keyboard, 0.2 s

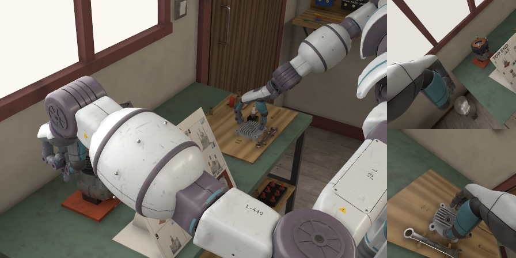R 253 982 1705, 0 100 0, -85 0 53, 69, tips 21 13 153, 30 102 155, 6 103 154. L -245 632 854, 0 100 0, 67 0 -74, 0, tips 30 -55 100, 26 -61 154, 8 -55 93. Base. Camera 1038, 2 51 86, 100 -3 0

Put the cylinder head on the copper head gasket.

R> f10 s1
